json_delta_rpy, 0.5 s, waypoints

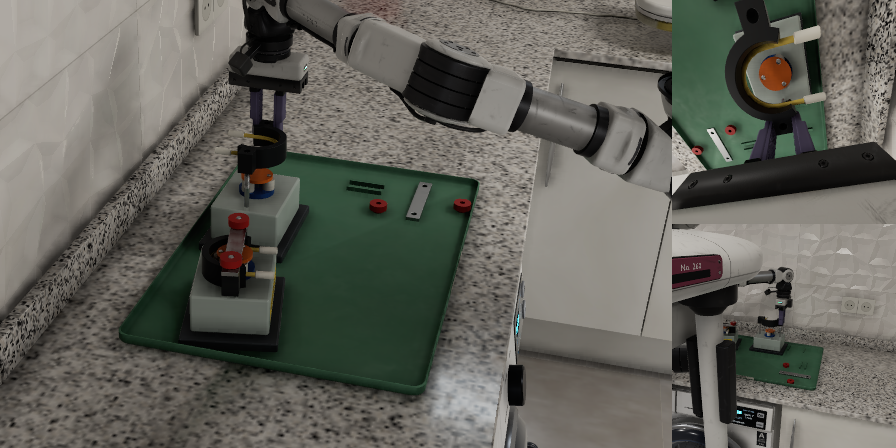R 863 -31 1055, 0 0 -100, 99 12 0, 22. Base. Camera 255 1425 1762, 28 -83 -48, -94 -34 5

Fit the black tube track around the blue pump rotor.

{"arm": {"position": {"x": -0.1, "y": 0.7, "z": -12.3}, "rotation": {"roll": 0.1, "pitch": 0.0, "yaw": 0.0}, "grip": 0.00}}
